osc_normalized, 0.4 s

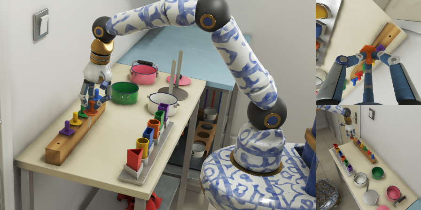R 551 -192 184, 11 -5 -99, 94 -33 12, 10, tips 0 -13 147, 13 8 147, -10 5 146. Base. Camera 612 1194 885, -17 -88 -44, -98 14 10

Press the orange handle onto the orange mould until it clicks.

[-0.659, -0.178, 0.064, 0.008, -0.001, 0.126, 1.00, 0.000, 0.000, 0.000, 0.000, 0.000, 0.000, 0.001, -0.007, -0.001, 0.000, 0.000, 0.000]
